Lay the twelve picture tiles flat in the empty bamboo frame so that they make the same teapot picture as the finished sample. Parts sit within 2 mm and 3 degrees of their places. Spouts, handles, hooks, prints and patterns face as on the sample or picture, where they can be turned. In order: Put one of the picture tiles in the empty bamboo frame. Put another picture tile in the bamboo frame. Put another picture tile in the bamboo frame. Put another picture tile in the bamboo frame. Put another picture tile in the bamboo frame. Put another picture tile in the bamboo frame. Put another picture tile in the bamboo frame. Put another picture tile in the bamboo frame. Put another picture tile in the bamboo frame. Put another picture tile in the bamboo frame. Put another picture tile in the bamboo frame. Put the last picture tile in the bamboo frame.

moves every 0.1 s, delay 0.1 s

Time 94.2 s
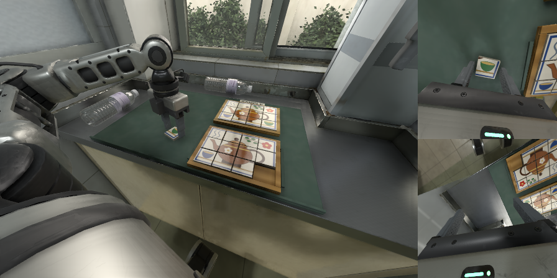C542 R571512290500600500417500556110e590474222 L472571338500600500577500436056e404531318 E534542

hold
hold
L500500500500500500486
hold
hold
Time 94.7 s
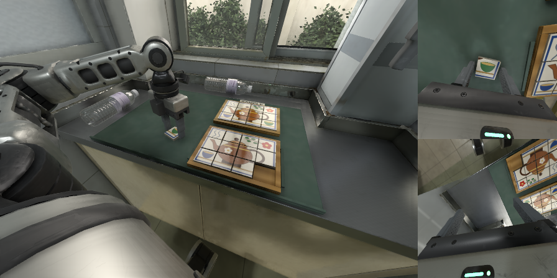C542 R571512290500600500417500556110e590474223 L472571338500600500577500436046e404531318 E534542

L500500500500500500493
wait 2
L500500500500500500504
L500498500
L501495500
L503489498
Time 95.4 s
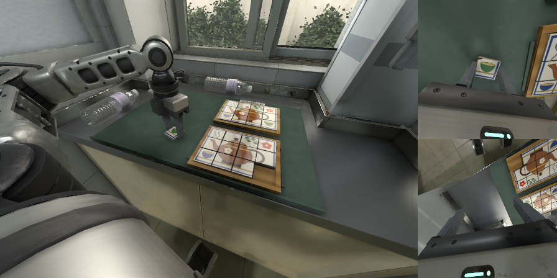C542 R571512290500600500417500556110e590474222 L472570338500600500577500436046e405530318 E534542

L505484496500499500500
L514483491500498500500
L524483484500496500500
L533488478500495501500
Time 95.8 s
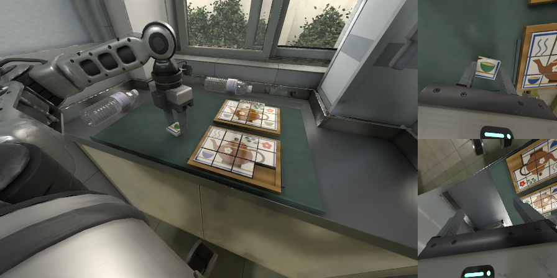C542 R571512290500600500417500556110e590474222 L479563334500600500579500439046e410529323 E534542

L538493475500494500500e536492522
L541497473500493500500e537490521
L541499472500493500500
L541501472499493500500
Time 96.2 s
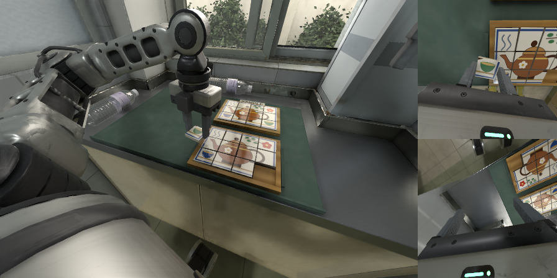C542 R571512290500600500417500556110e590474223 L496561322499600501585501447046e428525332 E534542

L542501473499493499500
L542500473500493499500
L541499473500493499500
L541500473500493499500e549491502
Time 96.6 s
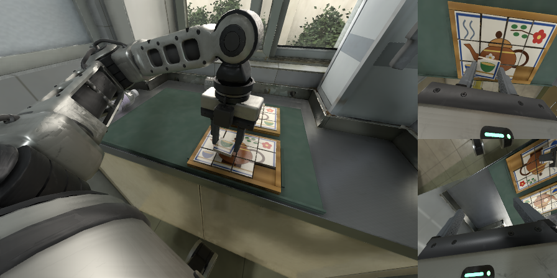C542 R571512290500600500417500556110e590474223 L515561310500600500590500456046e450523337 E534542

L540501474500494500500e548489498
L534502477500494500500e541494496
L527503481500495499500
L517506489
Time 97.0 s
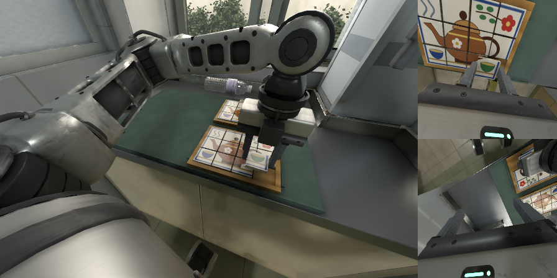C542 R571512290500600500417500556110e590474223 L530562300500600500593500464046e469520336 E534542

L509508495500499500500
L503507498
L501506499
L500505500
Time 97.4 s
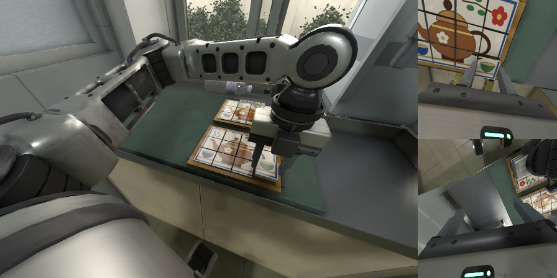C542 R571512290500600500417500556110e590474223 L532565298500600500594500465046e472521335 E534542

hold
L499501501
hold
L500500500
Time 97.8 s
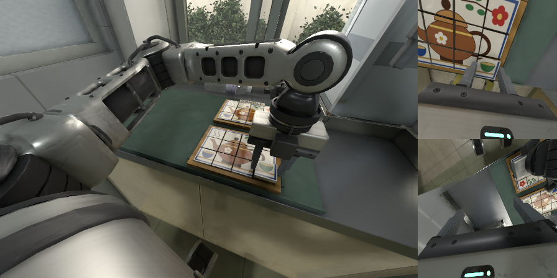C542 R571512290500600500417500556110e590474223 L532566298500600500594500465046e471522335 E534542

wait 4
L500502500
L500505500
L500505500
L500503500
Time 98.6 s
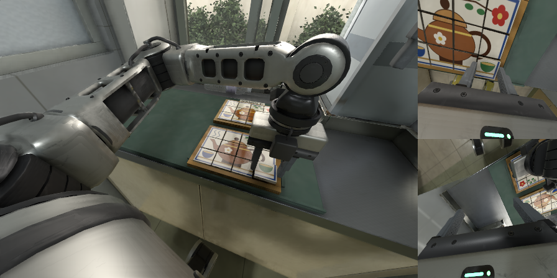C542 R571512290500600500417500556110e590474223 L532567298500600500594500465046e471523336 E534542

hold
L500500500500500500510
L500500500
hold
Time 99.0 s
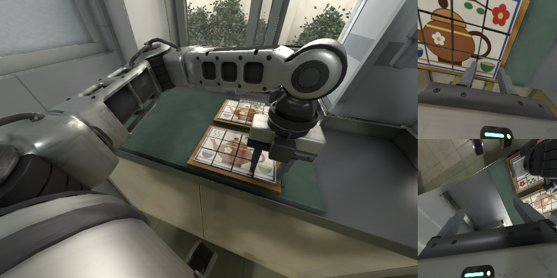C542 R571512290500600500417500556110e590474223 L532568298500600500594500465056e471523336 E534542

hold
hold
L500497500
L500493500500500500540
L498485500500500500540
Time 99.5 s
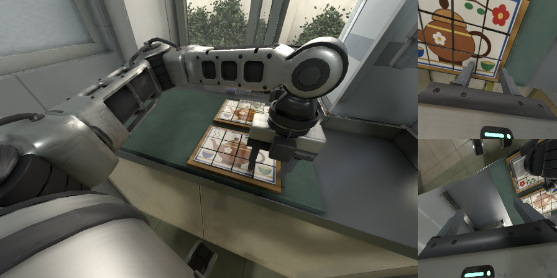C542 R571512290500600500417500556110e590474223 L532567298500600500594500465086e471522335 E534542

L495476501500500500524
L488465503e488479499
L480457506e478467497
L473453508e467460494
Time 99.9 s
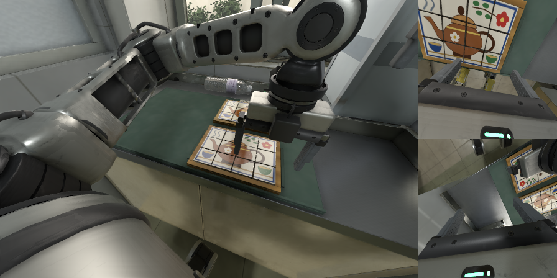C542 R571512290500600500417500556110e590474223 L527552300500600500594500465110e466513335 E534542

L468454508e462465492
L466462508e461473491
L467471508e464484492
L471482508e470495495
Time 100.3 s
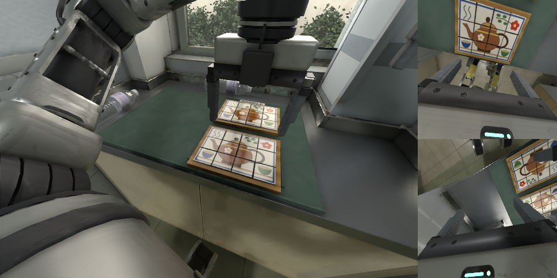C542 R571512290500600500417500556110e590474223 L512535303500600500594500465110e449501331 E534542

L477491506e475498496
L485497504e483496496
L493499502e490496497
L498500501
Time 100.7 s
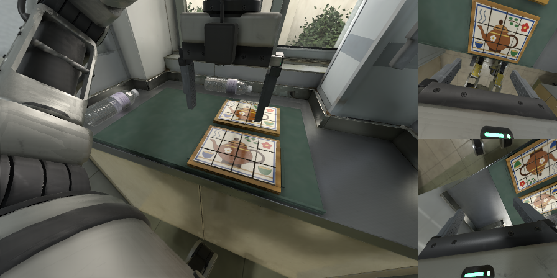C542 R571512290500600500417500556110e590474223 L505533305500600500594500465110e441500329 E534542

hold
hold
hold
hold
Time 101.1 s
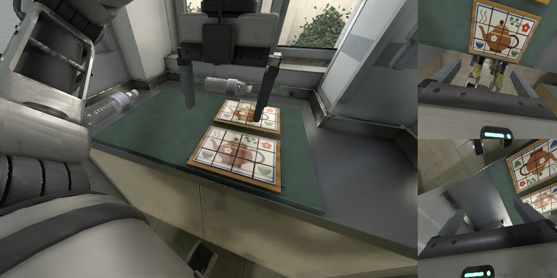C542 R571512290500600500417500556110e590474223 L505533305500600500594500465110e441500329 E534542

hold
hold
hold
hold
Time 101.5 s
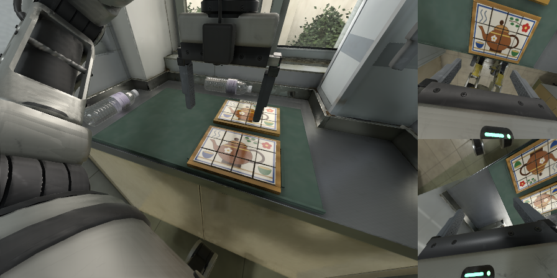C542 R571512290500600500417500556110e590474222 L505533305500600500594500465110e441500329 E534542

done
